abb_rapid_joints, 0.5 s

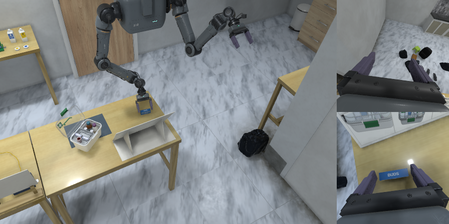R joints 8 20 -95 71 51 -46 -119, 279 -97 842, 63 -5 -77, -10 -100 -1, 94. L joints 39 3 22 120 33 -102 130, 573 443 1502, 86 8 -50, 9 -100 0, 94. Torso joints 712. Base. Camera 1688 -587 2465, -60 30 -74, 41 91 3
T_ROB_R: MoveAbsJ [7.8,19.7,-95.0,71.4,50.8,-45.5,-118.9], vmax, fine, tool0;
T_ROB_R: g_MoveTo 93.7;
T_ROB_L: MoveAbsJ [38.9,2.9,22.2,120.1,33.0,-101.7,130.4], vmax, fine, tool0;
T_ROB_L: g_MoveTo 94.0;
Set_torso [712.4];
Set_base [0.0,0.0,0.0];

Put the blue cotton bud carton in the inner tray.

T_ROB_R: MoveAbsJ [7.7,19.1,-94.6,69.7,49.7,-44.7,-117.9], vmax, fine, tool0;
Set_base [0.1,0.0,0.0];
